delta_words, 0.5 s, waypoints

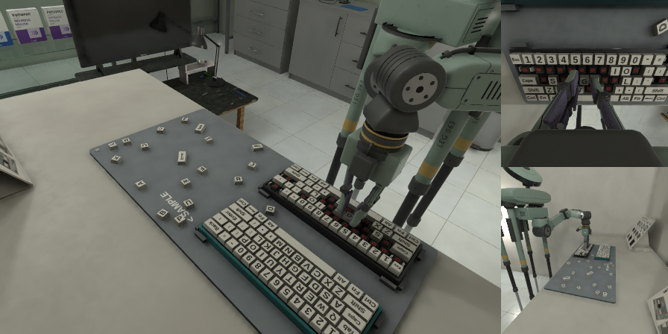R 218 384 379, 0 100 0, -71 0 70, 21. Camera 440, 5 62 78, 100 -8 0

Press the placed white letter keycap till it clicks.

R right 1 up 4 away 1 close 21
